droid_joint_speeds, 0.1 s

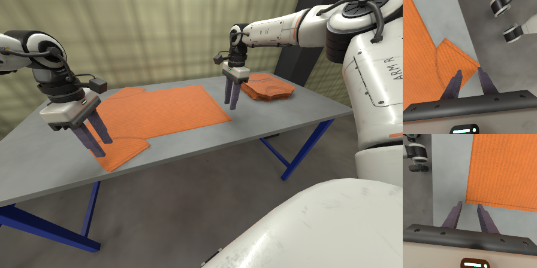R joints -52 140 32 59 -50 82 -77, 552 -446 888, 0 0 -100, 98 -22 0, 46. L joints 120 7 -125 64 -49 79 -70, 549 69 887, 0 0 -100, -91 40 0, 46. Torso joints 217. Base. Head -31 41. Camera 142 -43 1194, 64 -39 -66, -52 -86 0

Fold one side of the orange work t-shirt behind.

[-0.08, 0.02, 0.01, -0.06, 0.01, -0.03, -0.03, 0.64, -0.04, 0.00, -0.01, 0.02, -0.02, -0.05, 0.01, 0.64, 0.000, 0.000, 0.000, 0.00, 0.00, 0.00]
